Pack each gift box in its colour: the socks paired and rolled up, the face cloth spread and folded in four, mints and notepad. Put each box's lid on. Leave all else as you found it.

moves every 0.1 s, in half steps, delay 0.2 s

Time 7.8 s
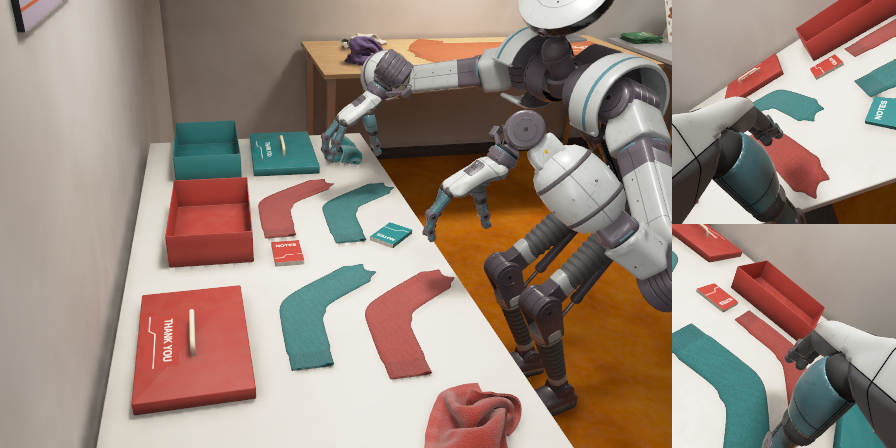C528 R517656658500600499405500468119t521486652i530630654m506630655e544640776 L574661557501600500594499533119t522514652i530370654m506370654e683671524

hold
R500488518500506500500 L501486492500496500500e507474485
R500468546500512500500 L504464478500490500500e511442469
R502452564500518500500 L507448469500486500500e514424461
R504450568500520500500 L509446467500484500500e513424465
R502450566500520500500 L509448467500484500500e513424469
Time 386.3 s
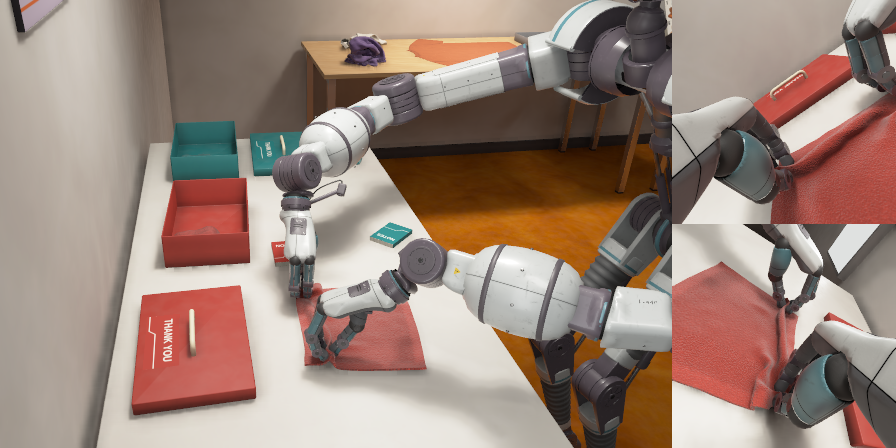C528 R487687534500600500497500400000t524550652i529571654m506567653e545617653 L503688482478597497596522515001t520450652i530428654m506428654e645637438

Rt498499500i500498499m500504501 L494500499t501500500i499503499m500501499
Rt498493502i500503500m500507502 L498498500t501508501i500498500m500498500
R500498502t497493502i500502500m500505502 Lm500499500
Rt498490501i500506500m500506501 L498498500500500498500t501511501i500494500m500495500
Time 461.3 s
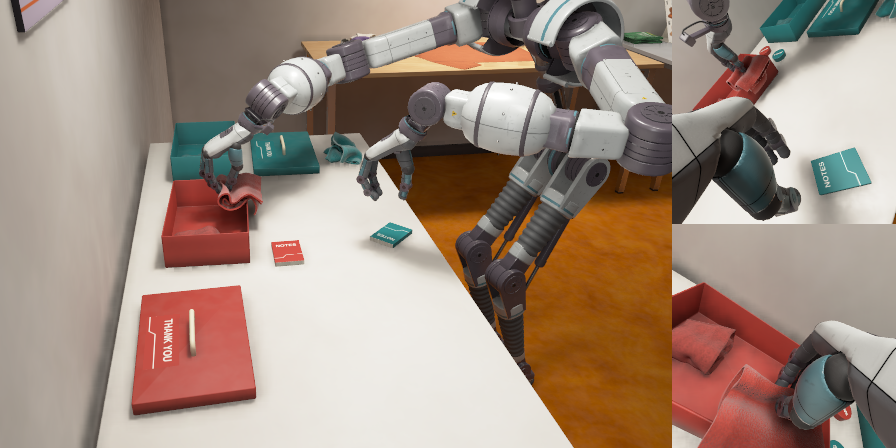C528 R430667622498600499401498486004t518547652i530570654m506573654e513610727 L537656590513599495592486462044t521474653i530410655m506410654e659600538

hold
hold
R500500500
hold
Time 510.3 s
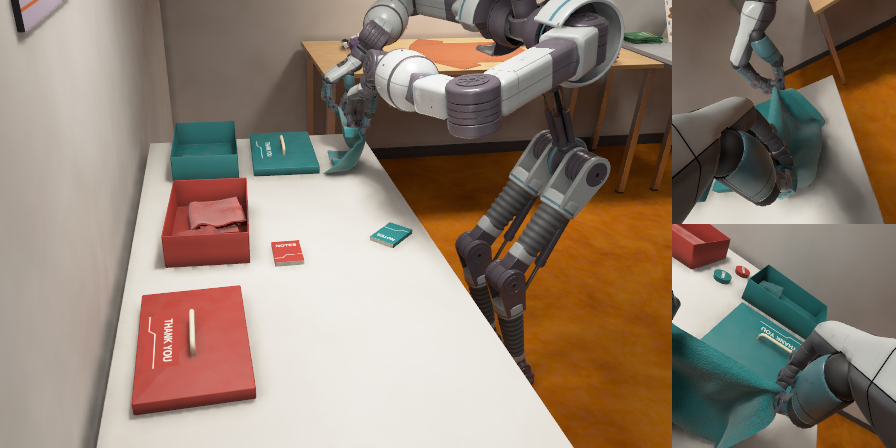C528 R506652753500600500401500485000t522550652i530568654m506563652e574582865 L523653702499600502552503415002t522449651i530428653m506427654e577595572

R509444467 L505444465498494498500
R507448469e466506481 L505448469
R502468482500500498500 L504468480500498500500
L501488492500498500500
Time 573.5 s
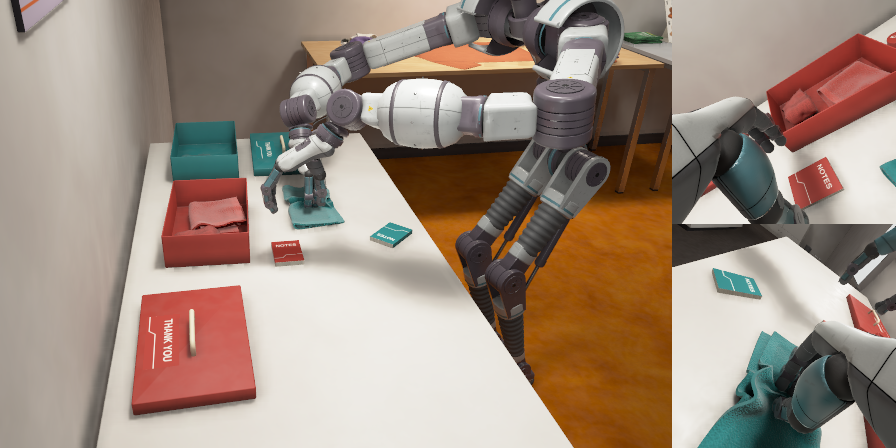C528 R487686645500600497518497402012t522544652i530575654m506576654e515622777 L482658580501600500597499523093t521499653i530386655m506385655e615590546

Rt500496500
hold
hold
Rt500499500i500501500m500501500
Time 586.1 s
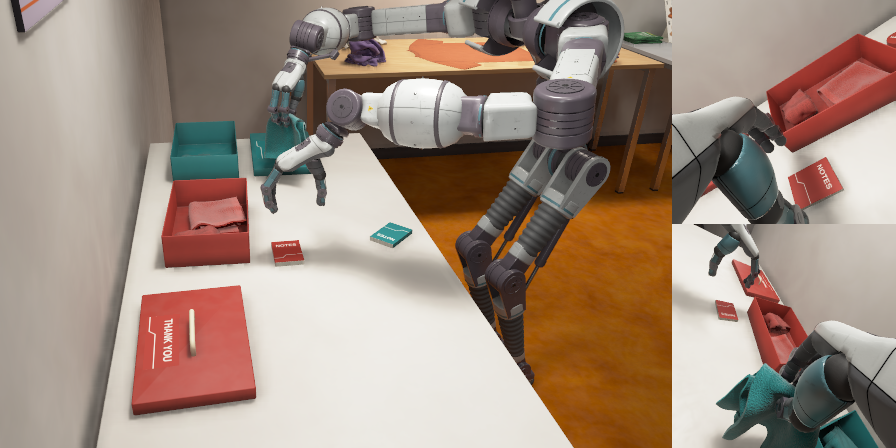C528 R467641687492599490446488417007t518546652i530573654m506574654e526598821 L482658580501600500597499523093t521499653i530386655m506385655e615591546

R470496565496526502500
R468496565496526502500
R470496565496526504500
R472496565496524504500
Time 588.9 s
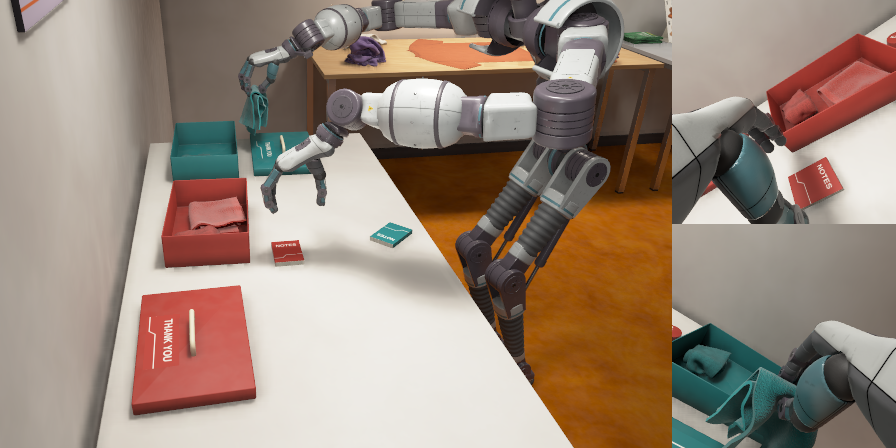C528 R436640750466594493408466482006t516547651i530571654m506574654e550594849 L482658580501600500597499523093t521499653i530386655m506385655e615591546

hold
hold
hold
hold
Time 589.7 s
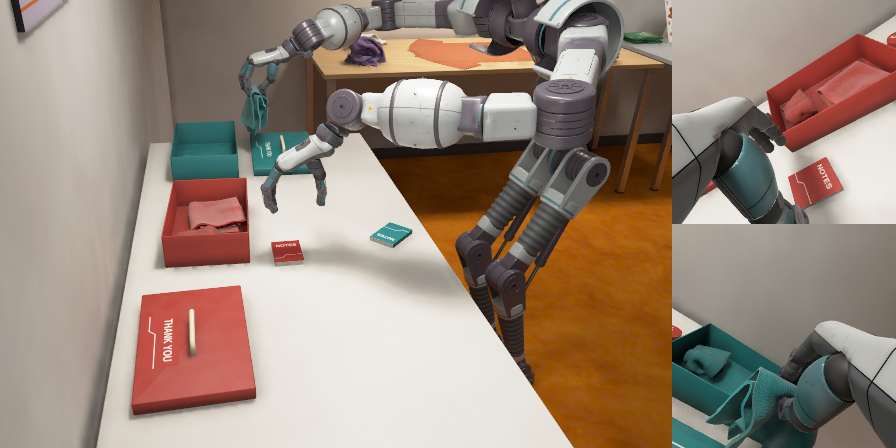C528 R436640750466594493408466482006t516547651i530571654m506574654e550594849 L482658580501600500597499523093t521499653i530386655m506385655e615591546

hold
R479518488500502500500
R458536476
R447546471500504500500
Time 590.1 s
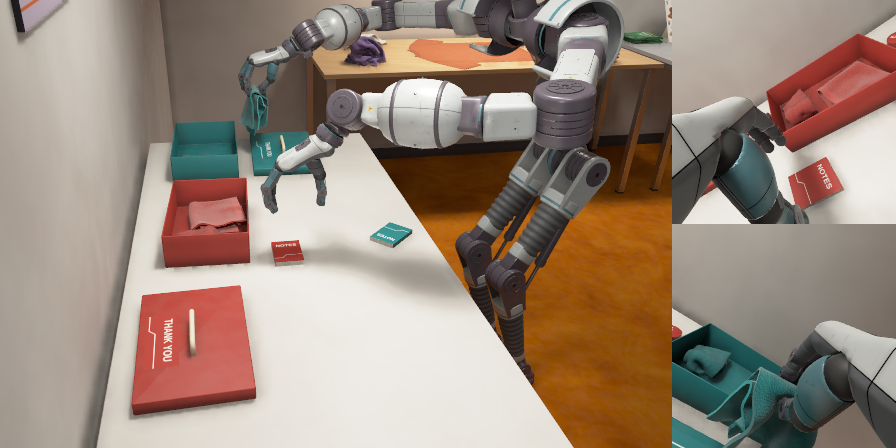C528 R436640750466594494408466483006t516547651i530571654m506574654e549595848 L482658580501600500597499523093t521499653i530386655m506385655e615591546

R447544473502504500500e460526455
R448544479503504490500e455516452
R447542487504502480500
R445544491504500474500
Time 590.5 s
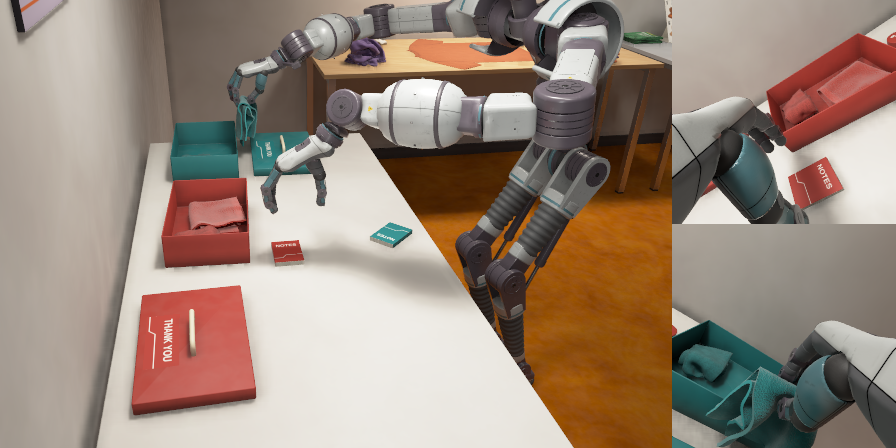C528 R426649744467594495407467484006t516547651i530571654m506574654e543600840 L482659580501600500597499523093t521499653i530386655m506385655e615591546

R443542491504500474500m500494498
R443540491504500478500
R443540489504500482500
R441538489505500484500m501494498
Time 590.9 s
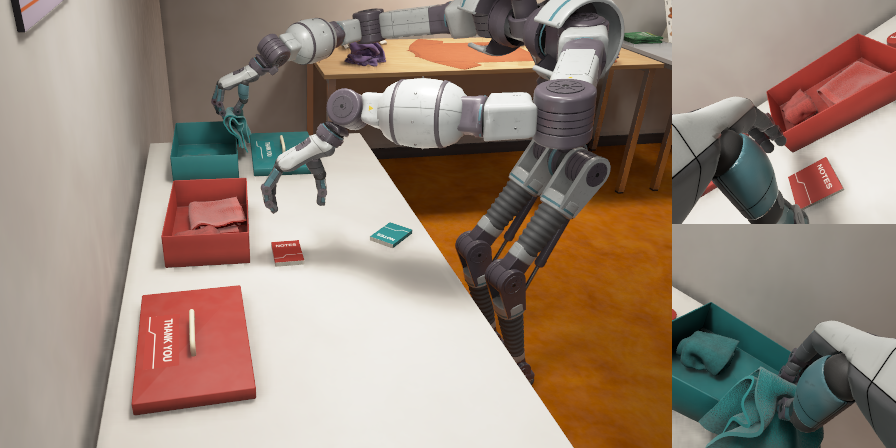C528 R415659742485599497402484484006t516546651i530571653m506574654e532603828 L482658580501600500597499523093t521499653i530386655m506385655e615591546

R441538489505500486500e457506424
R445536491503502492500e466506433
R451532492t507516495e475510444
R453534494i499491497e481512450
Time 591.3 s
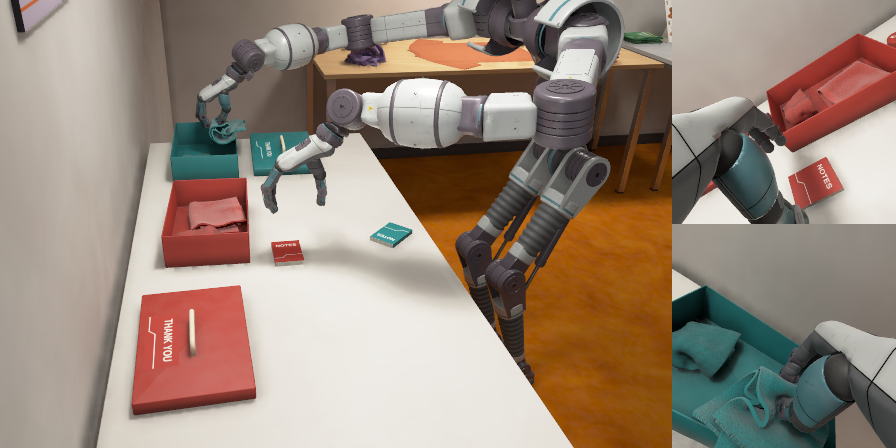C528 R403668740499600500401499483006t516546652i530571653m506573654e522605812 L482658580501600500597499523093t521499653i530386655m506385655e615591546

R455532494
R465528495500500504500
R474522496499500508500
R480520498499500508500
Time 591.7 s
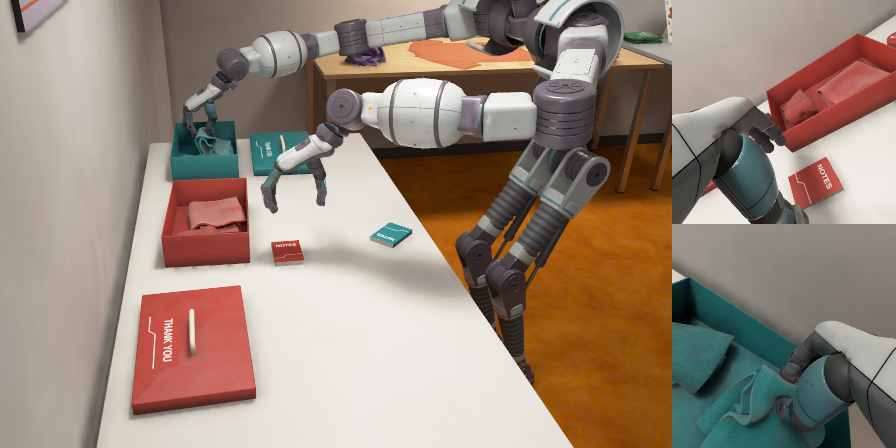C528 R392675738501600500401501484006t516546652i530571653m506573654e517607799 L482658580501600500597499523093t521499653i530386655m506385655e615591546

R482522498499500508500i500491497
R480520498499500508500
R482520496501500506500
R488512497500500504500
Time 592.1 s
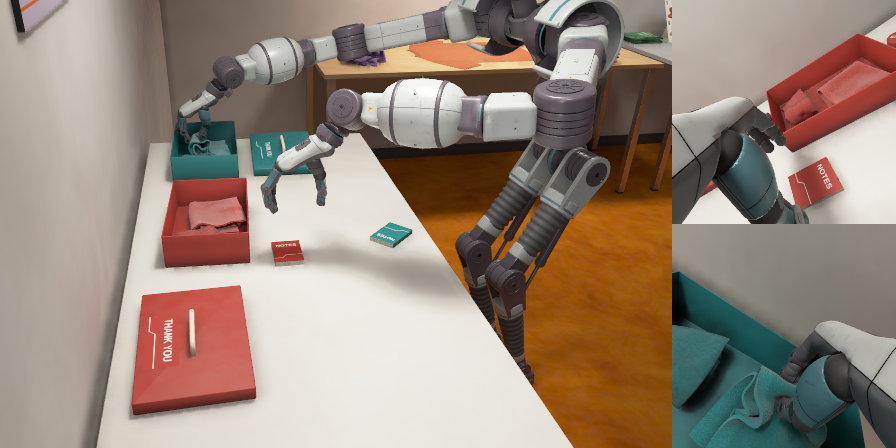C528 R387680738496600499401496484006t516546652i530571653m506573654e516610794 L482658580501600500597499523093t521499653i530386655m506385655e615591546

Rm500494497
hold
R502500500
hold
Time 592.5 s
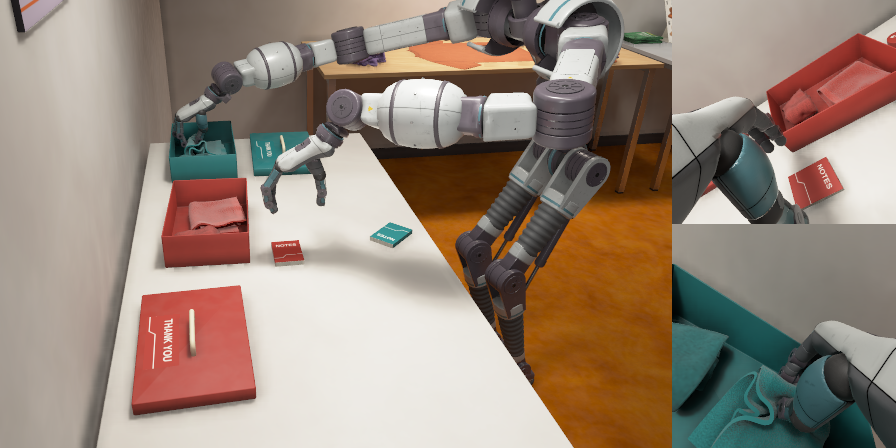C528 R384683737493600499402493484006t517546652i530571654m506573654e515612792 L482658580501600500597499523093t521499653i530386655m506385655e615591546

hold
hold
hold
hold
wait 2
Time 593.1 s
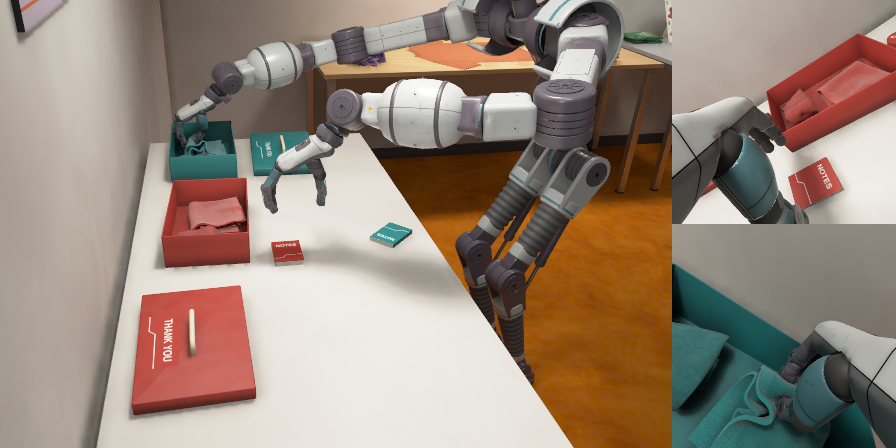C528 R384683737493600499402493484006t517546652i530571654m506573654e515612792 L482658580501600500597499523093t521499653i530386655m506385655e615591546

R500500500500502504500
R502498500499500508500m500494498
R504500502499500508500t506511497i499494498m500496498
R504498502499500508500t505502500i499500500m500499500
R504500500499500508500t505494501i500506501m500504500
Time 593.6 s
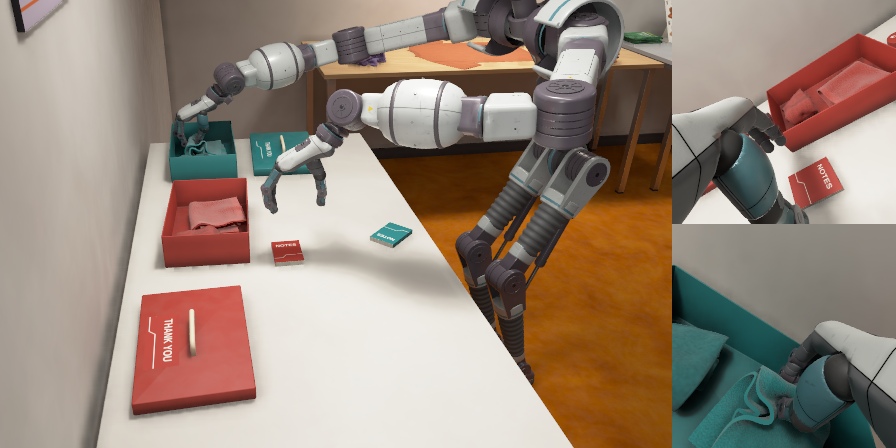C528 R384682737489599499402489484006t517546652i530571654m506573654e516612794 L482658580501600500597499523093t521499653i530386655m506385655e615591546

R502500500497500508500t505495502i500504501m500501500
R502498500497500508500t505492501i500506500m500504500
R502498500499500510500t503496501i500502500m500501500
R504494500497500516500t502493500i500504500m500504500
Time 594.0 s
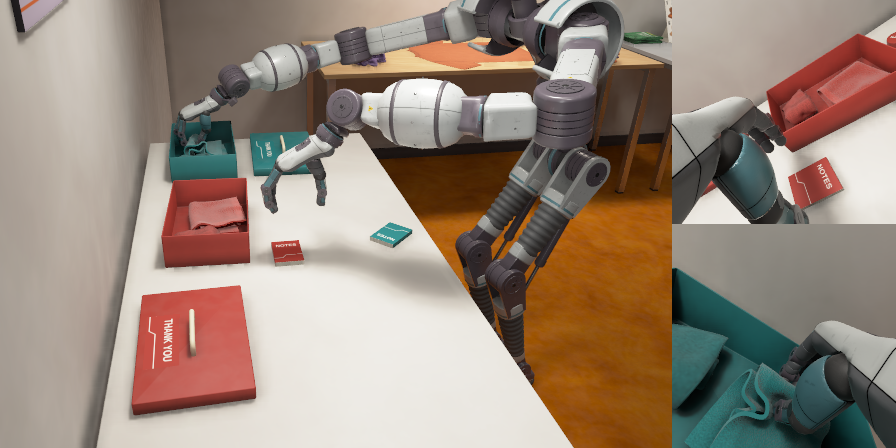C528 R385682737483599497403483484015t520541653i530576655m506576655e518613798 L482658580501600500597499523093t521499653i530386655m506385655e615591546

R504490502496500520500t501496500i500501500m500501500
R502486502496500522500t501493500i500503500m500504500
R502486500496500524500t500497500i500501500m500502500
R502484500496500522500t499497500i500504500m500505500e518516524
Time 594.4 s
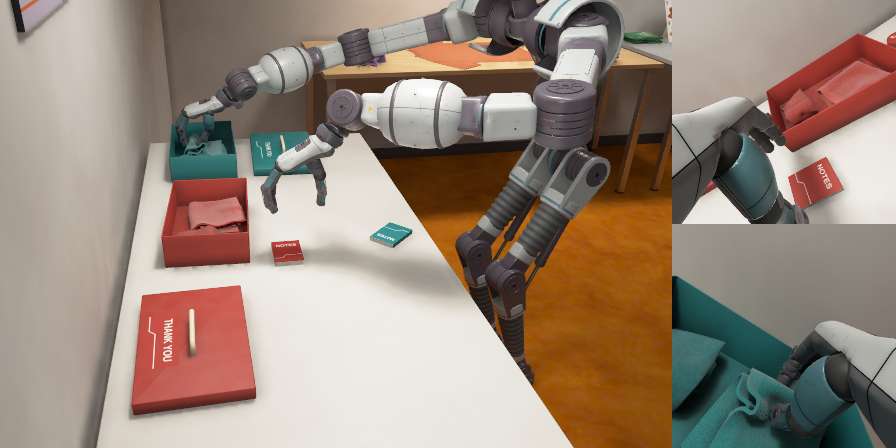C528 R385680737471596496406471485025t523534653i530580655m506579655e521616803 L482658580501600500597499523093t521499653i530386655m506385655e615591546

R502482500496500518500t499501500i500502500m500502500
R502480500495500516500t499498500i500505500m500505500
R502480500497500514500t499500500i500501500m500501500
R502476500500500500500t499498500i500503500m500503500
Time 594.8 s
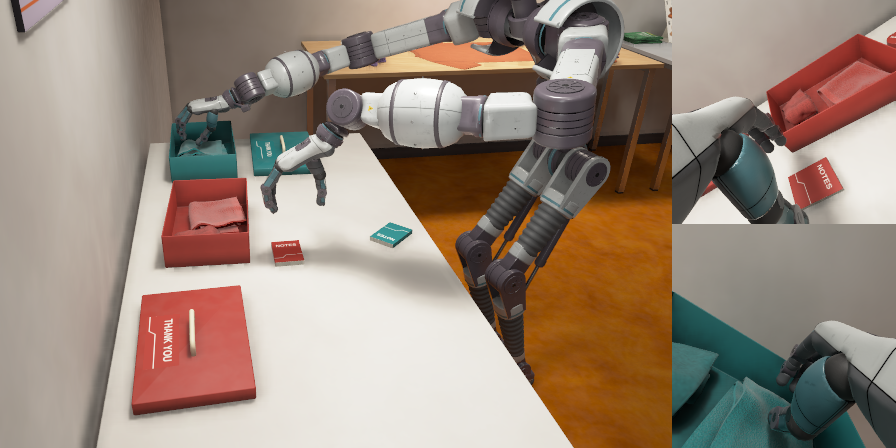C528 R385676737457590493411456486031t522532653i530583655m506583655e525619808 L482658580501600500597499523093t521499653i530386655m506385655e615590546

R504472502502500482500t499500500i500501500m500501500
R504468502506500473500
R506472501506500473500t500501500i500499500m500498500
R508472501504500474500
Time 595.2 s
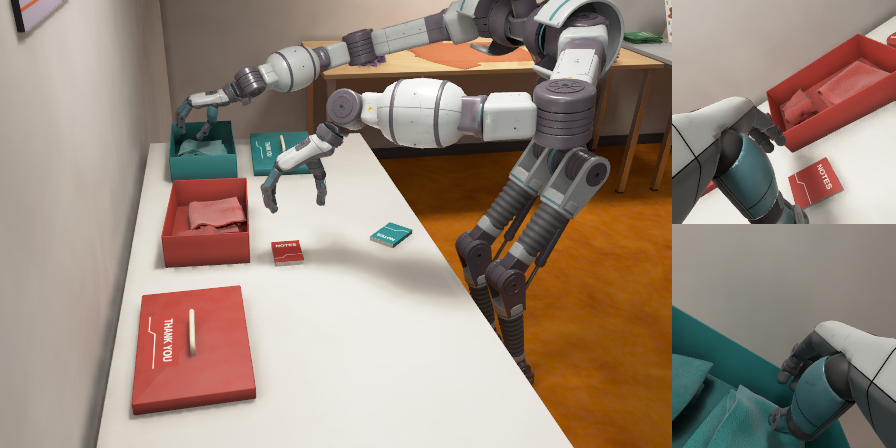C528 R386670737461592494409460486035t521531653i530586655m506586655e525617810 L482658580501600500597499523093t521499653i530386655m506385655e615590546

R506474501504500474500m500499500e479456486
R504482500503500484500i500499500
R502492500501500494500
hold
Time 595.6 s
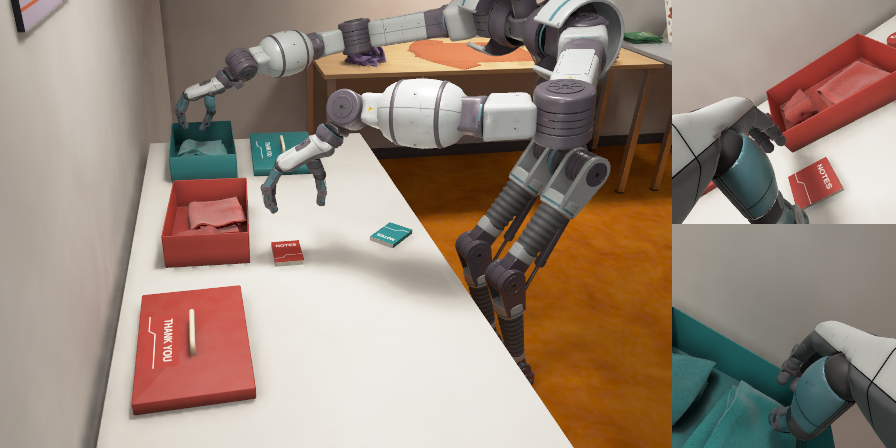C528 R388665738478597496404478485033t521531653i530585655m506584655e521607808 L482658580501600500597499523093t521499653i530386655m506385655e615591546

hold
R509498493503486494500
R521498486509470487500
R525494484509466485500
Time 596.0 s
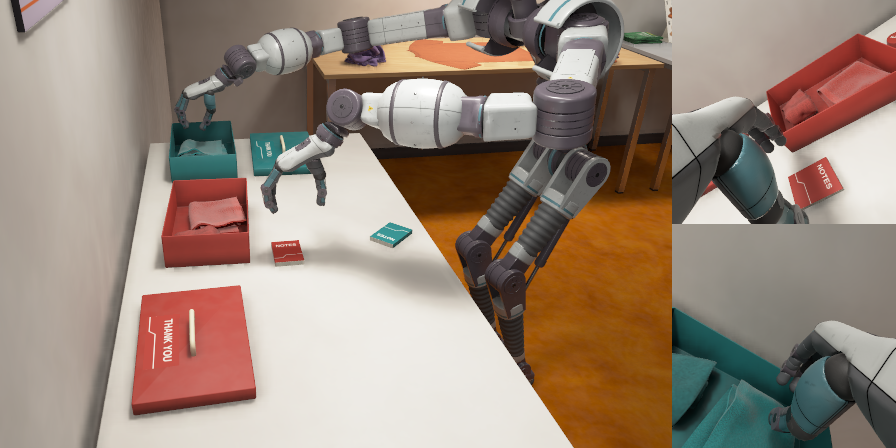C528 R388665738480598497404480483033t521531653i530584655m506585655e520606807 L482658580501600500597499523093t521499653i530386655m506385655e615591546

R525494484508466483500
R525496484508466483500
R525496484509466485500
R525494486509466485500
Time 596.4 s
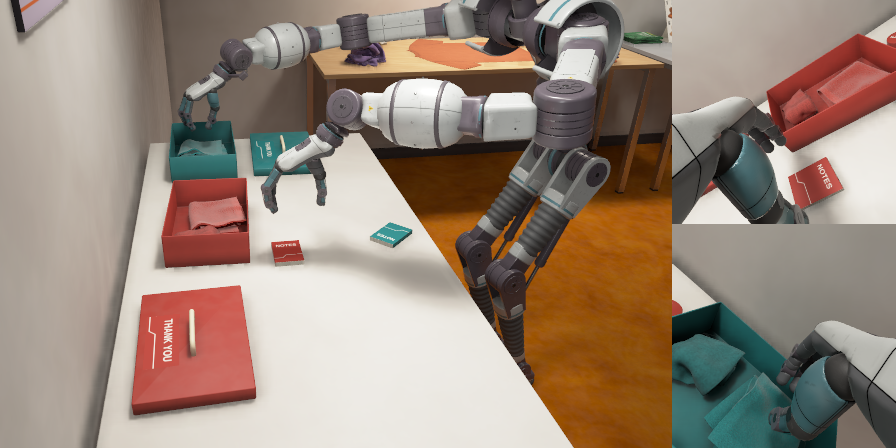C528 R394664734491600500409492458033t521531653i530584655m506585655e519603806 L482658580501600500597499523093t521499653i530386655m506385655e615591546

R525494484508466483500
R524496482508466483500
R524496482508466483500t500501500m500499500
R525494484508466483500
